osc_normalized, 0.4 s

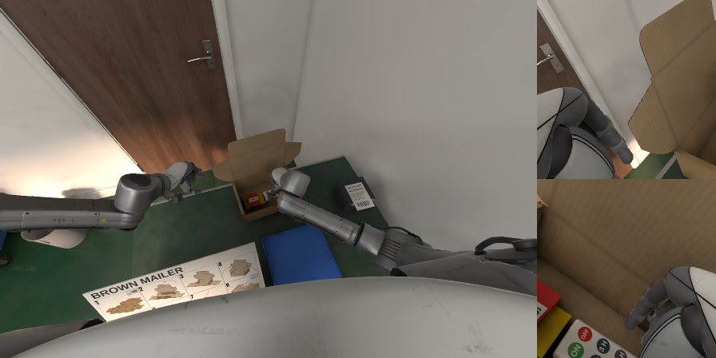R 561 -111 54, 0 0 -100, 98 20 0, 39, tips 12 12 134, 17 89 136, 7 47 80, -11 43 71. L 528 168 210, 8 -27 -96, -94 30 -16, 14, tips 15 -29 135, 17 -72 136, 7 -47 80, -11 -44 71. Base. Head -9 57. Camera 124 -8 832, 53 -8 -84, -15 -99 0

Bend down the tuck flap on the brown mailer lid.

[-0.038, -0.054, 0.567, 0.049, -0.057, 0.017, 0.24, 0.000, 0.000, 0.000, 0.000, 0.000, 0.000, 0.000, 0.000, 0.000, 0.000, 0.000, 0.000, 0.174, -0.041, 0.024, -0.253, 0.129, 0.333, 0.76, 0.000, 0.000, 0.000, 0.000, 0.000, 0.000, 0.000, 0.000, 0.000, 0.000, 0.000, 0.000, 0.000, 0.000, 0.000, 0.000, 0.000]
